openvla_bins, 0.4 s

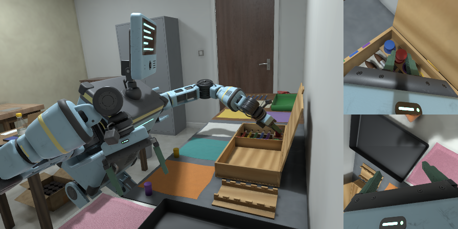R -73 161 584, 38 92 9, -90 39 -17, 110. L 551 79 1231, 77 58 26, 14 24 -96, 28. Base. Camera 495, -9 -96 -25

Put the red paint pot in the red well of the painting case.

128 128 128 128 128 128 255 128 132 129 128 128 128 53 128 128 128
